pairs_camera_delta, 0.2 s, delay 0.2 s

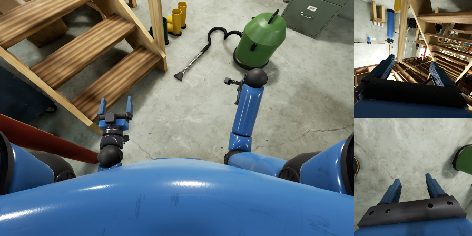R 322 -112 771, 14 15 98, 21 -97 12, 65. L -244 -68 603, -9 -89 45, -100 8 -4, 94. Base. Head 0 66. Camera 1206, 0 -41 -91

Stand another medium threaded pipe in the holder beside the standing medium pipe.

L: position x=+0 y=+0 z=+0 | base forward=+26 left=-25 turn_left=+10.4
